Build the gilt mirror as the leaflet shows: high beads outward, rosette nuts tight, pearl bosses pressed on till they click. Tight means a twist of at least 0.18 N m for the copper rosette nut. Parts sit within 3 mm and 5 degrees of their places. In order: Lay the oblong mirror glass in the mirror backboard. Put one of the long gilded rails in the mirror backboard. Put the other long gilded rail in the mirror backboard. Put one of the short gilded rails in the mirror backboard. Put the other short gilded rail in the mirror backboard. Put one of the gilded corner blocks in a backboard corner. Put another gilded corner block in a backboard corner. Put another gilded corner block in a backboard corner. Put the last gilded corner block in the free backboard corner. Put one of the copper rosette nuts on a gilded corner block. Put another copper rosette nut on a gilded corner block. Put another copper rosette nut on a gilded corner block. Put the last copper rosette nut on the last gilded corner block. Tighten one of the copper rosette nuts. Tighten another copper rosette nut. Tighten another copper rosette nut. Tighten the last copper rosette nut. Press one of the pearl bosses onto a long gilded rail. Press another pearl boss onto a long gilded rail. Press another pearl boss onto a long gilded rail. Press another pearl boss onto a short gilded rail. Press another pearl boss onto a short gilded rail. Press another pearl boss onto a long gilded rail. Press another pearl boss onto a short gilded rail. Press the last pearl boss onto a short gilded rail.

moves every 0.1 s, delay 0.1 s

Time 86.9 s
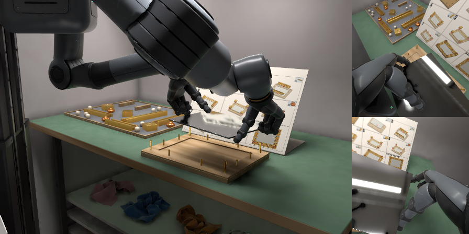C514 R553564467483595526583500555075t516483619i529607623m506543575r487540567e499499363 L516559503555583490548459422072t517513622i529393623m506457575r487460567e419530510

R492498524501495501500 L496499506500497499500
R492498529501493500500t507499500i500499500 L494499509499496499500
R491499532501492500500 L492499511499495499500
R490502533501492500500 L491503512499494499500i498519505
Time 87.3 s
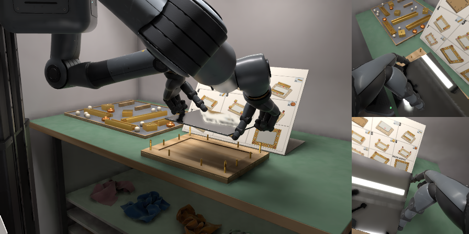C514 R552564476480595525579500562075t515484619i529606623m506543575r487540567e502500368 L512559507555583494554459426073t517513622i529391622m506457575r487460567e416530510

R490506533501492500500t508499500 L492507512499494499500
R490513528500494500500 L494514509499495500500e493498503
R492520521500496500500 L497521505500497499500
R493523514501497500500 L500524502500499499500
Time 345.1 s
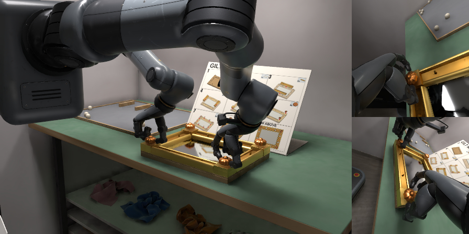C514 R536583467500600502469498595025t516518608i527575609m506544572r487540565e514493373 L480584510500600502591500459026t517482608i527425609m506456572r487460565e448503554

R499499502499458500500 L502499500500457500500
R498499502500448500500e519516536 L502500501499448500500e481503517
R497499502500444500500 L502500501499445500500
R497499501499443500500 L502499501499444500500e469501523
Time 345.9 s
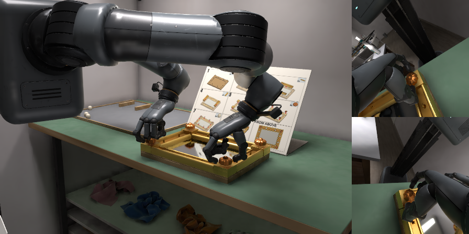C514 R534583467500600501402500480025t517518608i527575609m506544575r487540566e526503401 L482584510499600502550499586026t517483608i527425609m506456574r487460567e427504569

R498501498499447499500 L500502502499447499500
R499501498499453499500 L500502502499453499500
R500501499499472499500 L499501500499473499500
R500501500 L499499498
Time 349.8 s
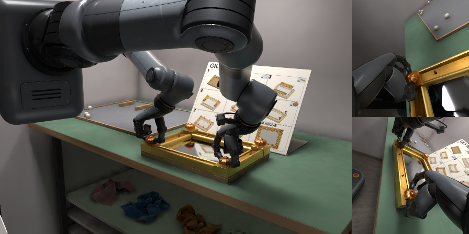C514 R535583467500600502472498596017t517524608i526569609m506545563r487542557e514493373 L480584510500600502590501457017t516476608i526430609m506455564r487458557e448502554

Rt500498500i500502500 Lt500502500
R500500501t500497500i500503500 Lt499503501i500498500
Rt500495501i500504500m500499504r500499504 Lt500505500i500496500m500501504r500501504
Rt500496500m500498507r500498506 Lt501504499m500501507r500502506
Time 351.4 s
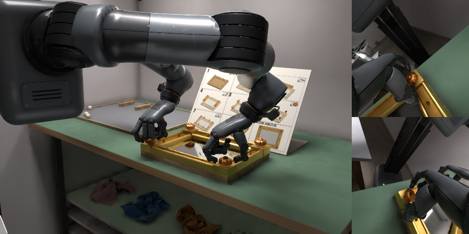C514 R534583467500600501400500497026t517517608i527575609m506544575r487540566e525504397 L482584510500600502564499577026t517483607i527425609m506457575r487460567e432502567

R499501499499445499500 L500501502499445499500
R499501498499447499500e502498522 L499502502500447499500
R498501498499456499500 L499502501499456499500e471484507
R499500499499476499500 L499500499498477499500
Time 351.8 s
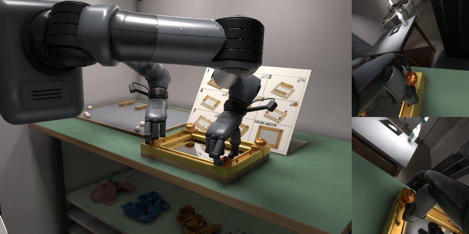C514 R533583467500600500435500424026t517517608i527575609m506544575r487540566e527504409 L482584511500600501486499599026t517483607i527425609m506457575r487460567e414497575

hold
hold
hold
R500500500t501505500i500496500 L500500500t500496500i499504500
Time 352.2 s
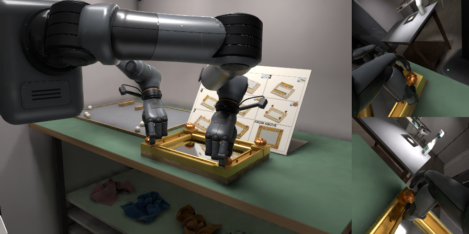C514 R533583466501600499453500412026t517517608i527575609m506544575r487540566e527504411 L482584511500600499466501594026t517483607i527425609m506457575r487460567e410495575

Rt501511500i499490500 Lt500490500i499510500
Rt501503499i500498499 Lt500496500i500502500
R500500500500502500500t501506498i500496498m500500498r500500498 L500500500501502500500t501494499i500504498m500500498r500500498
R500500500500512500500t501511496i499491495m500500497r500500497 L500500499501511500500t501489496i499509495m500500497r500500497
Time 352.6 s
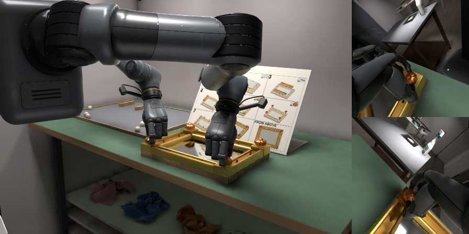C514 R533583467501600499452500412019t517522608i526570609m506544575r487540566e527504411 L482584511501600499467501594018t517478608i526430609m506457575r487460567e410495575

R501500500500524500500t501510497m500500497r500500497 L500500498500523500500t502485495i499513494m500500497r500500497
R501500500501538500500t501507498i500494498m500500497r500500497 L500499497500538500500m500500497r500500497
R501500501501550500500m500500497r500500497 L500499497500551500500t502483495i499515494m500500497r500500497e539514488
R502500501501555500500m500500497r500500497 L499499496500556501500t502483494m500500497r500500497
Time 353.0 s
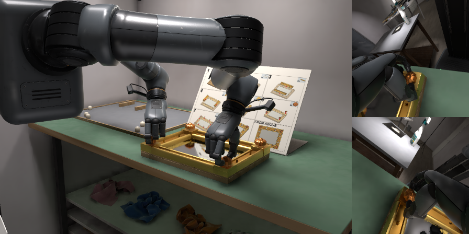C514 R533583467501600499425501434017t517523607i526569608m506544571r487540563e527505408 L482585511501600501500499600016t517476607i526431608m506457571r487460563e416499574

R502500500501556500500t502509497i500492497m500500497r500500497e495495469 L499500496500557501500i499516493m500500497r500500497e545510479
R502500500501556501500t502511497i499490496m500500497 L498500497500557500500m500500497r500500497e543506475
R502500500501556501500t502512496i499488495m500500497r500501498 L498500497500557500500
R502500499500556500500t502514495i499487494m500500497r500501498e486487458 L498500498501556500500m500500497r500499498e532501476
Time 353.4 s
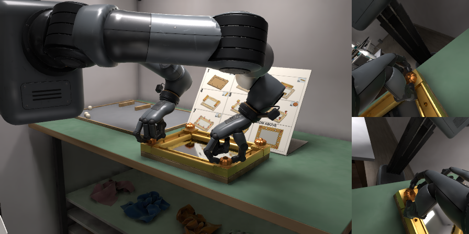C514 R534583468500600500401500513017t517524607i526570608m506544567r487540559e524503395 L482584511500600501576499565015t517476608i526431608m506456567r487460559e435503565

R502500499500555500500 L497500498501556500500
R502500499501553499500t503517494i499484493m500501498r500501499 L497500499500554500500e521496481
R502500499501550499500 L498500499500550500500m500499499r500499499
R501500499501534500500 L498500499501534500500
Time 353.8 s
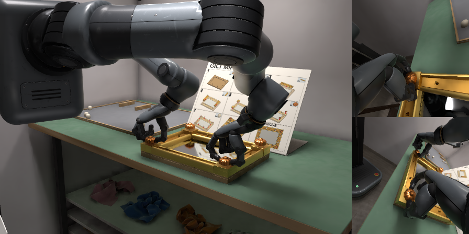C514 R535583467500600500444500583017t517524607i526570608m506544564r487541557e517497377 L481584510500600501599500487015t517476608i526431608m506456564r487459557e446503556

R500500500501513500500 L499500499501514500500
Rr500501499
Rt502513496i499488496 L499500499500501500500
R500500500500500500500t503515495i499486494
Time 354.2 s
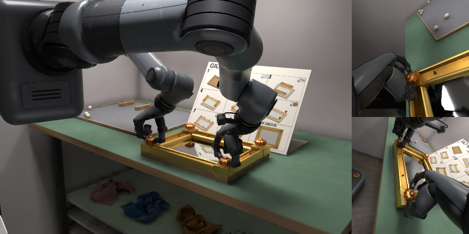C514 R536583467500600501472499596017t517524607i526569608m506545563r487542557e514494372 L481584510501600502591500458016t517475608i526431608m506455564r487458557e448502554

hold
Ri499486494
Rt502515495
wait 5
Rt501509497i499491497 Lt501490496i499510496r500499500
R500500501t500502500i500498500 Lt500498500i500502500r500499500
Rt500499500i500501500 Lt500501500i500499500r500501500
Rt500498500i500502500 Lt500502500i500498500r500501500
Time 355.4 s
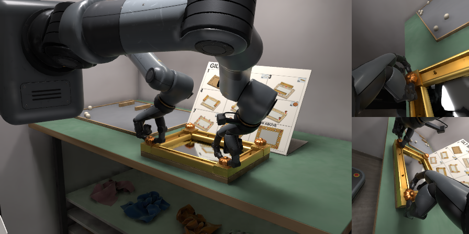C514 R536583467500600501472499596018t517523608i526569609m506545563r486543556e514494372 L480584510501600502590500457017t517476608i526431609m506455564r486457557e448502554

Rt500498500i500502500 Lt500502500i500498500
Rt500497500i500503500 L500500500t500503500i500498500
Rt500496500i500503500 Lt500505500i500496500m500501503r500501503
Rm500500501r500500501 Lt500504500m500501507r500501505
Rm500499505r500499505 Lm500501507r500501507
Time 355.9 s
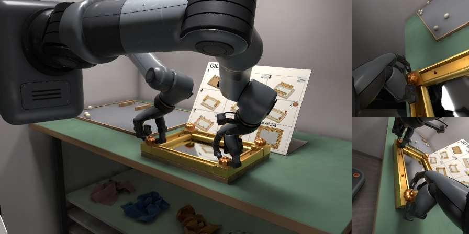C514 R536583467500600501472499596024t517518608i526574609m506545563r486543556e514494372 L480584510501600502590500457024t517481608i526426609m506456565r487459558e448502554

Ri500501500m500498507 Lm500500506r500501506
R500500500500496500500t501500500m500499507r500499505 L500500500500496500500m500499505r500500504
R500499500500485500500m500500506r500499505 L500499500500485500500r500500503
R499498501500472500500m500501504r500499505 L501498500500472500500
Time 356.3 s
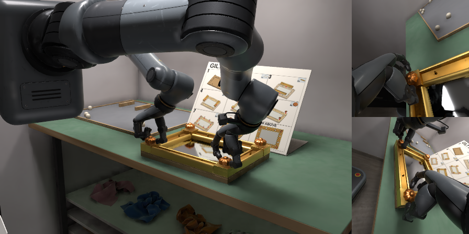C514 R535583467500600501466499594025t517517608i527575609m506543571r487541562e514494373 L480584510501600502593500462026t517483608i527425609m506456574r487460565e448502554

R499498502500458500500 L502499500499458500500e487505512
R498499502500448500500m500500501 L503499501499448500500
R497500502499444500500m500500501 L502500501499444500500e475502521
R497500501499443500500r500500501e515516543 L501500501500444500500
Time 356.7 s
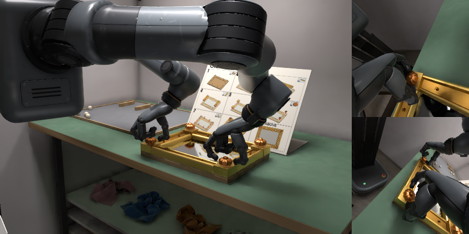C514 R535583467500600501415499553025t517518608i527575609m506544574r487541566e520500383 L481584510500600502596499529026t517483608i527425609m506456575r487460567e442504559

R497498500499443500500 L502499501500444500500
R497499499499444500500e509506540 L501499501499444500500e460496523
R498500498499444499500 L500500502499444499500
R499500498499444499500e504500530 L500500503499445499500e456487519
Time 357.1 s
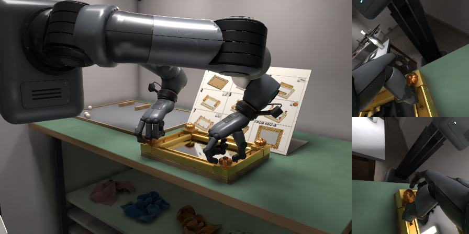C514 R534583467500600501405500469025t517518608i527575609m506544575r487541567e526505400 L482584510499600502540499591026t517483608i527425609m506456575r487460567e428503569

R498501498499446499500 L500501502499447499500
R499502498499453499500 L500502501500453499500
R500501499499473499500 L500501499499473499500
L500500499499492499500
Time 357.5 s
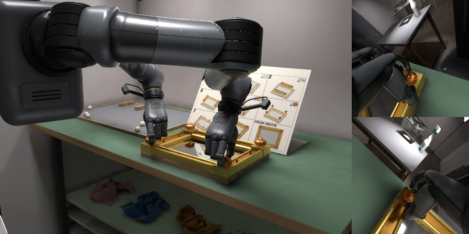C514 R533583467500600500450500413025t517518608i527575609m506544575r487541567e527506409 L482584511500600500469500595026t517483608i527425609m506456575r487460567e411497575

hold
L500500499500500500500
L499500499
hold
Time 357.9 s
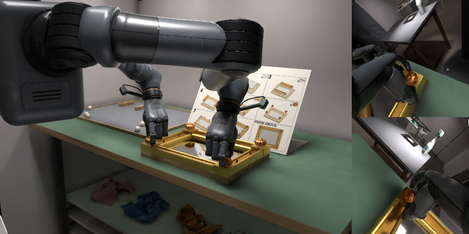C514 R533583467501600500452500412025t517518608i527575609m506544575r487541567e527506410 L482584511500600500466500594026t517483608i527425609m506456575r487460567e409496576

R499500500500499500500t500504500i500497500 Lt501496500i500503500
Rt500509500i499492500 Lt500491500i499509500
R500500499t500506500i500499500 Lt500494500i500501500
Rt500504499i500497499m500500499r500500498 Lt500496499i500503499m500500499r500500499
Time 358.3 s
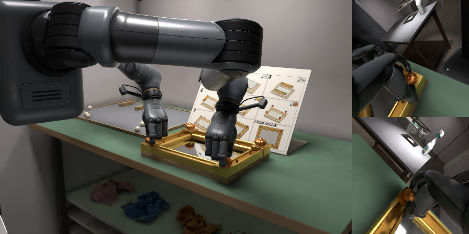C514 R533583467501600500453500412019t517522608i526570609m506544575r487541567e527506410 L482584511500600500466500594019t517479608i526430609m506456575r487460567e409496576

R500500499500503500500t501509497i499492496m500500497r500500497 L500499499500503500500t501491497i500507496m500500497r500500497
R500500499500513500500t502516494i499485493r500500497 L500499498500512500500t502485495i499514494
R500500500500525500500i499487495m500500497r500500497 L500500498500525500500m500500497r500500497e518507496
R501500501500539500500t503518494i499486495m500500497r500500497 L500500497500540500500t502482494i499515494m500500497r500500497
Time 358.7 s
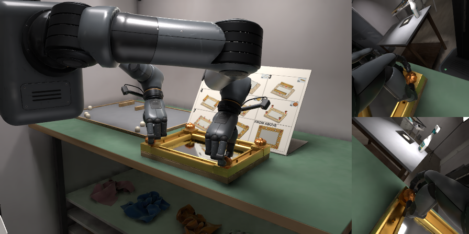C514 R533584467501600499441500419016t516524607i526569607m506544572r487541564e527506410 L482585511500600500479500598016t517476607i526431608m506456572r487460564e410498575

R501500501501551500500i499485494m500500497r500500497e499497482 L500499497500551500500m500500497r500500497
R501500500501556500500m500500497r500500497 L499500496500556500500m500500497r500500497e544514482
R501500500500556500500m500500497 L499500496500557500500m500500497r500500497e545509478
R502500500500556500500m500500497r500501497 L499500496500557500500e542504476
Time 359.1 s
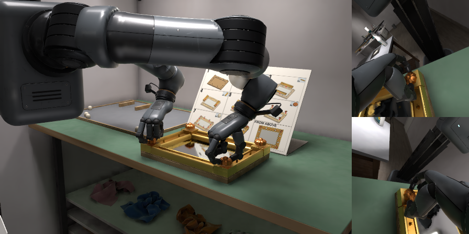C514 R534583467501600499401500483015t515525608i526569608m506544568r487541560e526505402 L482585511500600501553499585016t515476608i526432608m506456568r487460560e425503570

R502500500501556500500 L498500497501556500500t504483493m500500497r500499498e538501475
R502500499501556500500m500500497r500501498 L497500497501556500500
R502501499501555500500 L497500498501556501500e527498478
R502501499501553499500 L497500499501554501500m500499498r500499499
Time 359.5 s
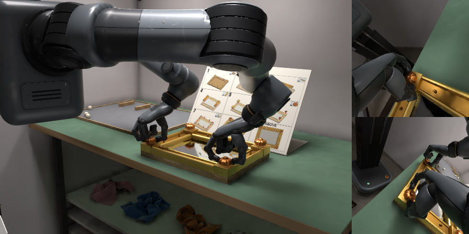C514 R535583467499600500423500564015t515525608i526569608m506544565r487542557e521501385 L481584510500600501599499515016t516476608i526432608m506456565r487459558e441504560

R501501498500550499500 L497500499501550500500
R501500499501532500500 L498500499501533500500e509493491
R500500500
L499500499500502500500
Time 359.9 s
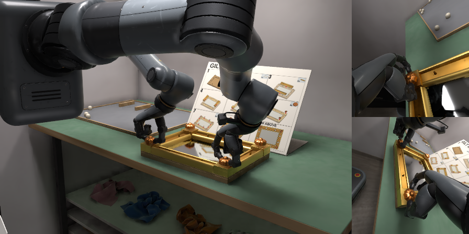C514 R536583467499600502471498596015t515525608i526569608m506544564r487542557e514495372 L481584510500600502591501458016t516476608i526431608m506455563r487458557e448503554

hold
L500500500
hold
hold
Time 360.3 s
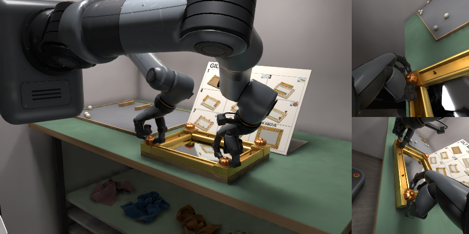C514 R536583467500600502471498596015t515525608i526569608m506544564r487542557e514494372 L481584510500600502590501457016t516476608i526431608m506455563r487458557e448502554

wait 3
Rt506517493m500501500r500501499
hold
hold
Rt502509497i499492497 Lt502491497i499508497
Rt499500500i500499500m500499500r500499501 L499500499t501500500i500501500
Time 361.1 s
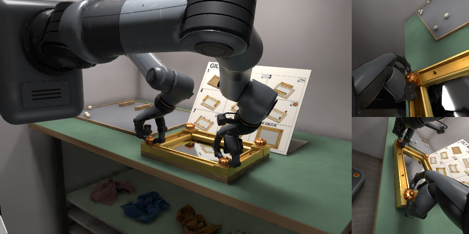C514 R536583467500600502471498596016t516524608i526569608m506545564r486543556e514494372 L481584510500600502590501457016t516476608i526431608m506455563r487458557e448502554

Rt499499500i500501500 Lt500501500i500499500
Rt500499500i500502500 Lt500502500i500498500
Rt500498500i500502500 Lt499502500i500498500
Rt500497501i500503500 Lt499503501i500498500
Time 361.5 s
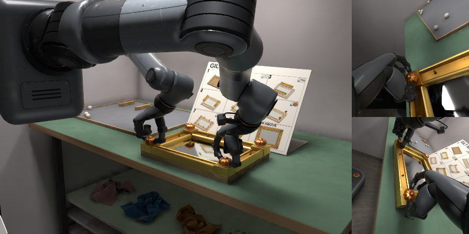C514 R536583467500600502471498596018t516523608i526571608m506544564r487542557e514494372 L480584510500600502590500457019t516478608i526429609m506455563r487458557e448502554

Rt501495500i501504500m500500504r500499503 Lt500505500i500496500m500501504r500501504
Rt501495499m500500506r500499505 Lt501504499m500500506r500501505
R500500500t501498499m500500506r500498506 Lm500500506r500501505
Rm500500506r500499506 Lm500500506r500501505
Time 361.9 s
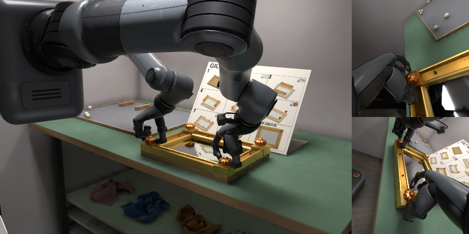C514 R536583467500600502471498596026t516517608i527575608m506544568r487541561e514494372 L480584510500600502590500457026t516482608i527425609m506455568r487459561e448502554

R500500500500494500500m500500505 L500499500500494500500t501500500m500501505r500500504
R500499500499484500500t501500500r500500503 L500498500500483500500m500501504r500500503
R499498501499470500500m500500502 L501498500500469500500r500500502
R498498502500455500500 L502499500500455500500e487505512
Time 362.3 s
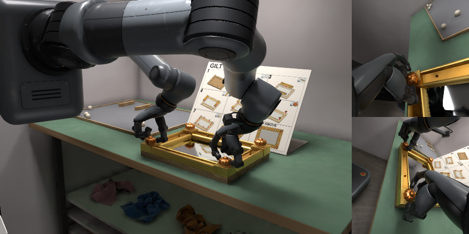C514 R535583467500600501455499589025t517517608i527575608m506544574r487540566e515495374 L480584510501600502597500475026t517483607i527425609m506456574r487460566e447503555

R498499502500446500500 L503500501500447500500m500500501
R498499502500444501500 L503500501499444500500e475500521
R497500501499444501500e515512544 L501500501499444500500
R497499500499443500500 L501499501499444500500
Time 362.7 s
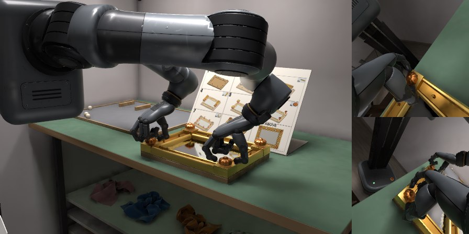C514 R534583467499600501404499529025t517517608i527575608m506544575r487540567e522503388 L482584510500600502585499552026t517483607i527425609m506456575r487460567e439504562

R497498499499443499500 L501499502499444500500
R497500499499444499500e505504533 L501500502500444500500e456491522
R499500498499445499500 L501500502500445499500
R499501498499447499500 L500502502500447499500e459483513
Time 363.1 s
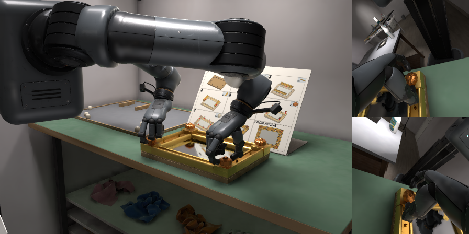C514 R533583467500600500416500446025t517517608i527575608m506544575r487540567e526506404 L482584511499600501516499599026t517483607i527425609m506456575r487460567e422502572

R499502498499456499500e501499514 L499502501499457499500
R500501499499477499500 L499500499499477499500
L500499499
hold
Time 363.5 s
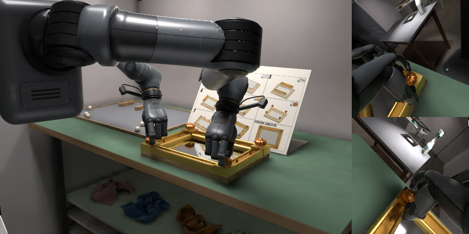C514 R533583467501600500452500412025t517517608i527575608m506544575r487540567e527506410 L482584511500600500466500594026t517483607i527425609m506456575r487460567e410495575

R501500500500500500500
hold
hold
hold
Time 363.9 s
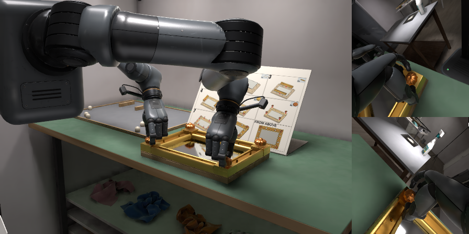C514 R533583467501600499453500412025t517517608i527575608m506544575r487540567e527506410 L482584511500600500466500594026t517483607i527425609m506456575r487460567e410495575

Rt500502500i500499500 Lt500498500i500501500
R500501499t500507500i500493500 Lt500493500i499507500
Rt500510500i499491500 Lt500490500i499509500
R500500500500502500500t500504499i500497499m500500499r500500499 L499500500500502499500t500497500i500503499m500500499r500500499
R500500500500511500500t501508497i500495497m500500497r500500497 L500500499500511499500t501492498i500506497m500500497r500500497
